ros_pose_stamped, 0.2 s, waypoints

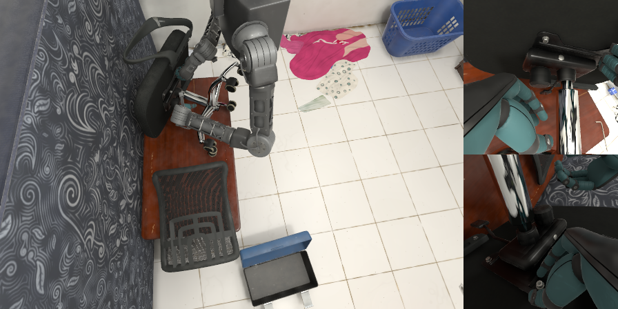R 292 -106 688, 47 -65 -60, 62 72 -30, 11, tips 15 28 125, 15 65 125, 7 44 74, -10 40 66. L 287 93 666, -69 -38 -62, -73 42 55, 22, tips 15 -29 124, 21 -66 126, 4 -66 125, -12 -66 122. Base. Camera 322 795 1839, -12 -32 -94, -95 32 1
right_pose: {position: {x: 0.2924, y: -0.1059, z: 0.6876}, orientation: {x: 0.250, y: 0.859, z: -0.275, w: 0.351}}
right_gripper: {position: 0.0112}
right_thumb: {thumb_x: 0.0145, thumb_y: 0.0283, thumb_z: 0.1245}
right_index: {index_x: 0.0152, index_y: 0.0654, index_z: 0.1253}
right_middle: {middle_x: 0.0066, middle_y: 0.0437, middle_z: 0.0738}
right_ring: {ring_x: -0.0099, ring_y: 0.0399, ring_z: 0.0660}
left_pose: {position: {x: 0.2867, y: 0.0929, z: 0.6663}, orientation: {x: 0.536, y: -0.723, z: -0.058, w: 0.431}}
left_gripper: {position: 0.0223}
left_thumb: {thumb_x: 0.0152, thumb_y: -0.0285, thumb_z: 0.1243}
left_index: {index_x: 0.0210, index_y: -0.0656, index_z: 0.1257}
left_middle: {middle_x: 0.0041, middle_y: -0.0660, middle_z: 0.1252}
left_ring: {ring_x: -0.0124, ring_y: -0.0662, ring_z: 0.1217}
base: {forward: 0.0000, left: 0.0000, turn_left: 0.000}

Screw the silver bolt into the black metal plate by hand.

right_pose: {position: {x: 0.2962, y: -0.1072, z: 0.6876}, orientation: {x: 0.168, y: 0.837, z: -0.449, w: 0.264}}
right_thumb: {thumb_x: 0.0144, thumb_y: 0.0276, thumb_z: 0.1245}
right_index: {index_x: 0.0151, index_y: 0.0654, index_z: 0.1252}
right_middle: {middle_x: 0.0062, middle_y: 0.0437, middle_z: 0.0726}
right_ring: {ring_x: -0.0099, ring_y: 0.0399, ring_z: 0.0654}
left_pose: {position: {x: 0.2883, y: 0.0927, z: 0.6666}, orientation: {x: 0.536, y: -0.724, z: -0.058, w: 0.431}}
left_thumb: {thumb_x: 0.0151, thumb_y: -0.0276, thumb_z: 0.1235}
left_index: {index_x: 0.0209, index_y: -0.0656, index_z: 0.1258}
left_middle: {middle_x: 0.0041, middle_y: -0.0659, middle_z: 0.1254}
left_ring: {ring_x: -0.0125, ring_y: -0.0662, ring_z: 0.1217}
base: {forward: -0.0001, left: -0.0004, turn_left: 0.000}
